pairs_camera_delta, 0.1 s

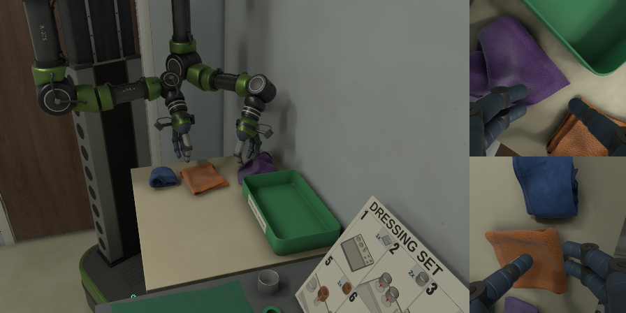R -167 -4 1304, 6 93 36, -45 -30 84, 33, tips 0 -25 146, 12 24 147, -12 24 147. L 39 9 1293, -3 86 51, -57 40 -72, 45, tips 0 32 146, 12 -31 147, -12 -31 147. Base. Camera 1564, 2 -86 -50

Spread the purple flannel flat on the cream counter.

R: position x=+0 y=+0 z=+0 rotation rx=+0.1 ry=+0.0 rz=+0.1 grip=-1 thumb thumb_x=+0 thumb_y=+0 thumb_z=+0 index index_x=+0 index_y=+0 index_z=+0 middle middle_x=+0 middle_y=+0 middle_z=+0 | L: position x=+0 y=+4 z=+2 rotation rx=+0.0 ry=+0.2 rz=+0.1 grip=-1 thumb thumb_x=+0 thumb_y=-1 thumb_z=+0 index index_x=+0 index_y=+1 index_z=+0 middle middle_x=+0 middle_y=+1 middle_z=+0
